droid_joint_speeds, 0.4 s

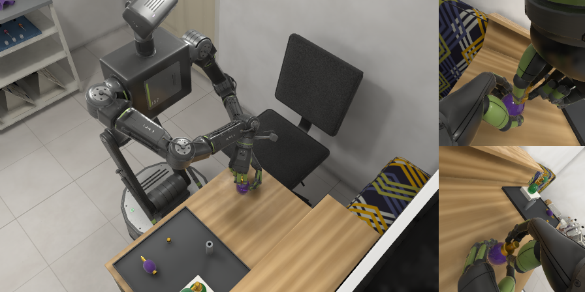R joints 72 -12 -93 70 47 -116 141, 462 63 85, 7 -3 -100, 47 -88 5, 18, tips 9 32 123, 26 65 125, 7 64 125, -10 41 57, -21 40 52. L joints 2 28 -27 108 30 -28 66, 466 65 44, 22 -85 -48, -97 -25 0, 47, tips 15 -14 125, 21 -75 125, 4 -78 126, -12 -77 121, -28 -73 109. Torso joints 444. Base. Camera 945 -609 1332, -42 45 -79, 72 70 2

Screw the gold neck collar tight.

[0.06, -0.08, -0.06, -0.20, 0.20, -0.01, 0.21, 0.99, 0.005, -0.009, 0.005, 0.000, 0.000, 0.003, -0.001, 0.005, 0.003, -0.002, 0.006, -0.005, -0.002, 0.006, -0.005, 0.00, 0.00, 0.00, -0.01, 0.00, 0.01, 0.00, 0.67, 0.000, 0.000, 0.000, 0.000, 0.000, 0.000, 0.000, 0.000, 0.000, -0.002, -0.003, 0.002, 0.000, 0.000, 0.000, 0.002, 0.000, 0.000, 0.000]
